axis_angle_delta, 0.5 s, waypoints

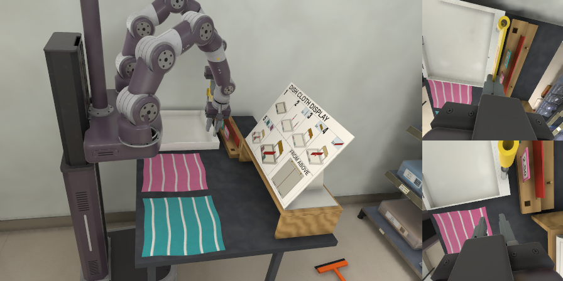R 384 32 143, -7 23 -97, 99 -9 -9, 30. L 444 240 219, 1 0 -100, 100 -9 1, 3. Base. Camera 3 -1037 767, 29 81 -52, 96 -28 9

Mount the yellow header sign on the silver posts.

right position: 0.0 0.0 0.0
left position: 0.0 0.0 -1.2; rotation: 0.15 -0.99 -0.01 0.1; gripper: 0.0
base: 0.0 0.0 0.0
